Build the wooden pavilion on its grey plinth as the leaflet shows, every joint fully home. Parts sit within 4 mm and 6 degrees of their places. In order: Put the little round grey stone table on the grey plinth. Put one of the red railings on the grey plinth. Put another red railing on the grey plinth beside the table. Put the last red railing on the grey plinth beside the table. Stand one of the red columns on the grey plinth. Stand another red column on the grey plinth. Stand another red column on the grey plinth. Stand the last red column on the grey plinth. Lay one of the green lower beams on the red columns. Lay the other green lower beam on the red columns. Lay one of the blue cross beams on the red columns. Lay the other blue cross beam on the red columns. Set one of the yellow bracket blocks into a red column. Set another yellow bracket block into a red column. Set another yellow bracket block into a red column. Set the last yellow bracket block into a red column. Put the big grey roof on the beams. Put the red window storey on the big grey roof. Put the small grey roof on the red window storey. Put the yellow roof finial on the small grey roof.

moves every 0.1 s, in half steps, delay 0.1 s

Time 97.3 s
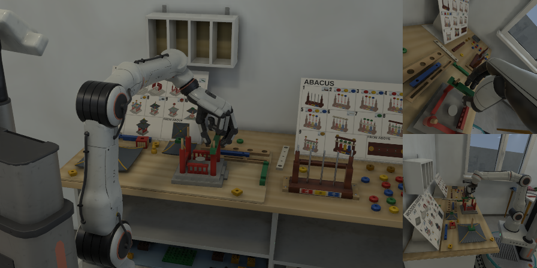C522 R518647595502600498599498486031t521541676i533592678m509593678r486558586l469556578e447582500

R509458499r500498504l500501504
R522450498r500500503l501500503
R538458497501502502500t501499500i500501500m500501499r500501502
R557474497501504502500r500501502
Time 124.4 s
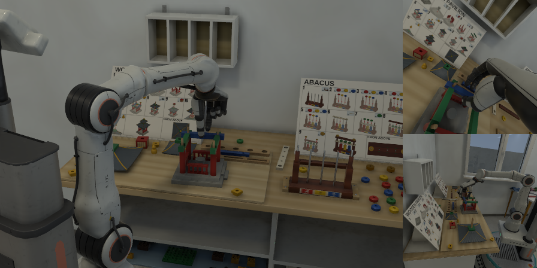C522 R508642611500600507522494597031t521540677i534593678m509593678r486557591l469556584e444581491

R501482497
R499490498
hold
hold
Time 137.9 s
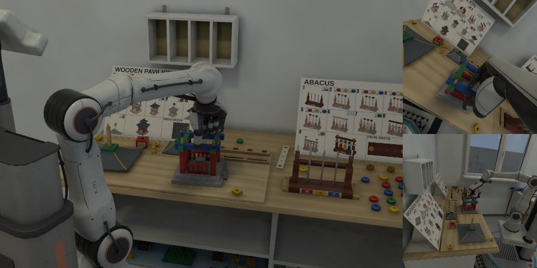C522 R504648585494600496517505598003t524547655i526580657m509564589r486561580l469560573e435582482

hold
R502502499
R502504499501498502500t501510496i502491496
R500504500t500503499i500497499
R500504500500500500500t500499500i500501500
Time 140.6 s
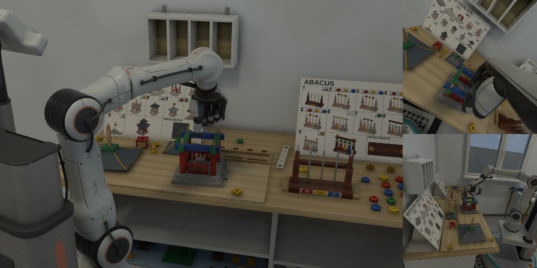C522 R504638585494600496517505599012t524543654i525590656m509562605r486557594l469556585e435582482

Rt500474521i500533522m498514545
Rt500457520i505548517m498555566
Rt498453510i509541506m500583554
Rt497467500i508523498m501570526
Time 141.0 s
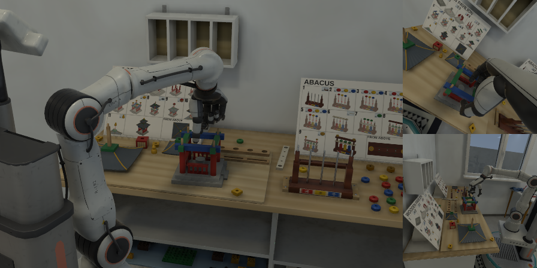C522 R504638585494600496517505599062t524518675i525625679m507576652r486557594l469556585e435582482

Rt498484498i505508498m502537504
Rm501512500
Rt500498500
Rm501502500
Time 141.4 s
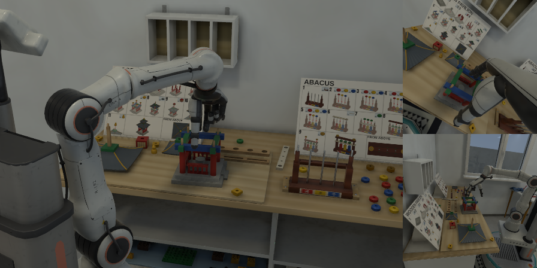C522 R504638585494600496517505599136t522485675i533645678m508647678r486557594l469556585e435582482

Ri501503499
R502498499t500509501i501497500m500496499
R503494498500502500500t500514501i501491500m500490499
R506490494500504500500t500515501i500490500m500488500
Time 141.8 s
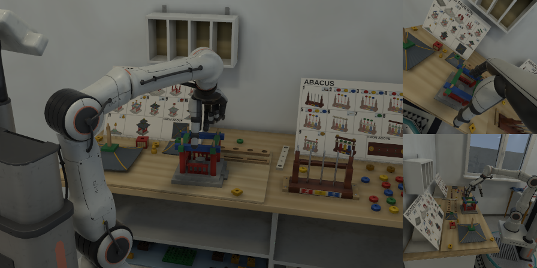C522 R504638585494600496517505599136t522485675i533645678m509648678r486557594l469556585e435582482

R511490491500506500500m500487501
R516494488502510499500i500493499m500487501
R518496484501512497500i500490500m500488500
R523498481501514497500t500501498i500489500m500489500
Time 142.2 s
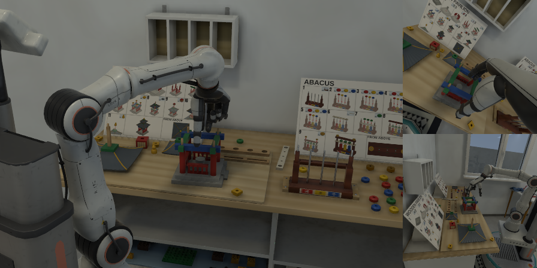C522 R506636584494600497520504598112t522501680i534635678m509634678r486557594l469556585e434582482

R527500478501516497500t500507500i500489500m500488500
R530500476501518497500t500512500i500489500m500488500
R530502476499520498500t500511500i500489500m500488500
R530504476499520498500t500510500i500489500m500487500
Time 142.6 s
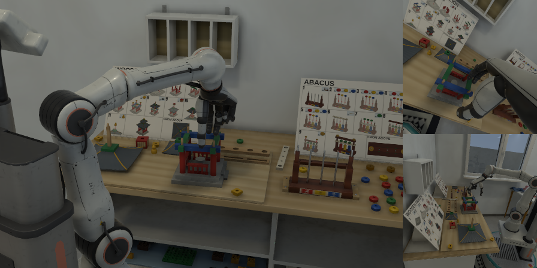C522 R511636580495600498531503595094t522505677i533621678m509619678r486557594l469556585e432582480

R530506476501520497500t500511500i500488500m500487500
R530506476501520497500t500511500i500488500m500488500
R530506476500520496500t500510500i500488500m500494500
R530508476500518496500t500510500i500494500m500496500
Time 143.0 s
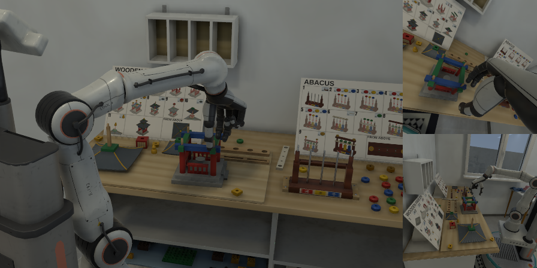C522 R518637575495600500546503589064t522519677i534606678m509603678r486557594l469556585e430582480

R529512475501518497500t500511500i500496500
R530516476498520497500t500500499m500498499
R530522476498520497500t500505499i500496499m500496499r500500498l501500498
R530530476498518497500t499503500i500500499m500500499r499500500l501500500
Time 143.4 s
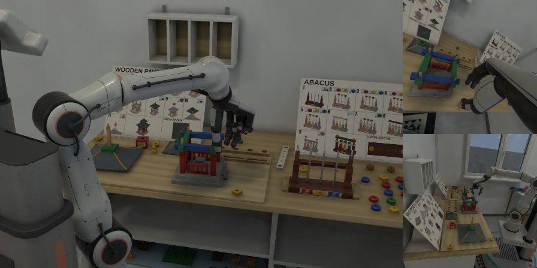C522 R525640570497600500559502580044t522532677i533597678m509597678r486557594l469556585e429583479

R528538477500518496500t500504500i500501500m500501500
R524544482501516497500t500503500r500500501
R519546486499512498500t500505499i500497500m500497500r500500499l500500499
R514550489499510498500t500500501i500499500m500500501r501500500l500499500
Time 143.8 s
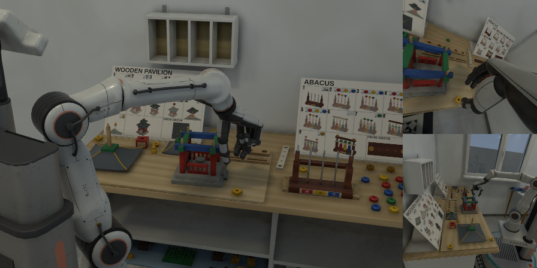C522 R531648565499600500570501572041t521534676i534597678m509597677r486557594l470556585e428583480

R511548491499508498500t500502500i500498500m500499500
R507544493t500499500i500502500m500502500r500500501l500500501
R504536495501502497500
R501530497501502497500t500499500
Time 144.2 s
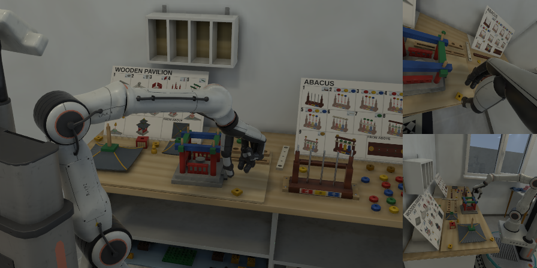C522 R534658563499600500574501568038t522537676i534595678m509596678r486557594l470555585e429583480

R500522500
R500518500
R500516500
R502512499
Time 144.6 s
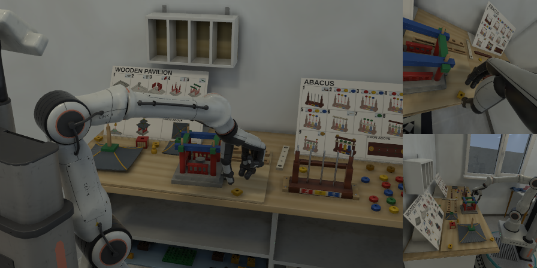C522 R534664563500600500574500567040t521536676i534597678m509597678r486557594l469556585e429583481

R500506500
R499502498
hold
hold
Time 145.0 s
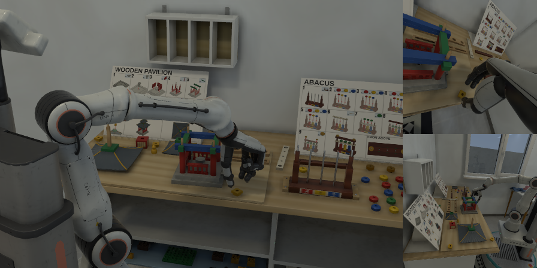C522 R534666563500600500574500567040t521536676i534597678m509597678r486557594l469556585e429583481

R500506500
R500514500
R499526498
R499534498
